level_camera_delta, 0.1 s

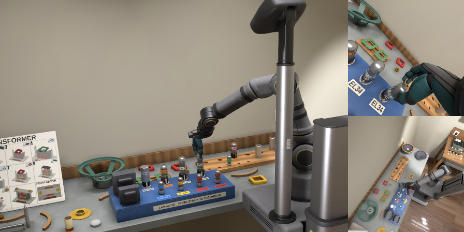R 69 635 1610, 1 100 1, -29 0 96, 36, tips 14 15 105, 18 62 105, 3 64 106. Base. Camera 793, -2 28 96, 100 5 0

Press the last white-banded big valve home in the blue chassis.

R499482513499500502503t500499500i500502500m500501500 B500500500
